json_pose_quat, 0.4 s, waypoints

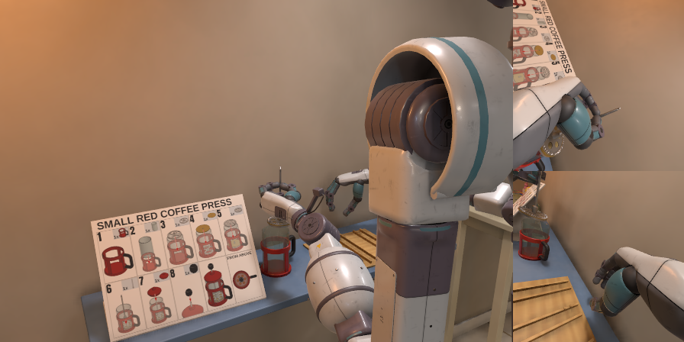R 783 -40 113, 3 32 -95, 55 79 28, 31, tips 21 32 153, 34 83 155, 9 84 154. L 629 226 280, 91 -39 14, -39 -92 2, 0, tips 24 -50 133, 27 -69 135, 9 -56 79. Base. Camera -525 583 699, 93 -23 -29, -25 -97 -3
{"right": {"position": [0.783, -0.040, 0.113], "rotation": [0.035, -0.285, -0.945, -0.160], "gripper": 0.031, "thumb": [0.021, 0.032, 0.153], "index": [0.034, 0.083, 0.155], "middle": [0.009, 0.084, 0.154]}, "left": {"position": [0.629, 0.226, 0.280], "rotation": [0.156, 0.644, -0.125, 0.738], "gripper": 0.000, "thumb": [0.024, -0.050, 0.133], "index": [0.027, -0.069, 0.135], "middle": [0.009, -0.056, 0.079]}, "base": [0.000, 0.000, 0.000]}

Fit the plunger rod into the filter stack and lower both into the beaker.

{"right": {"rotation": [0.034, -0.285, -0.945, -0.160], "index": [0.034, 0.082, 0.155]}, "left": {"position": [0.629, 0.241, 0.281], "rotation": [0.128, 0.648, -0.100, 0.744], "thumb": [0.025, -0.058, 0.128], "index": [0.029, -0.061, 0.130]}}
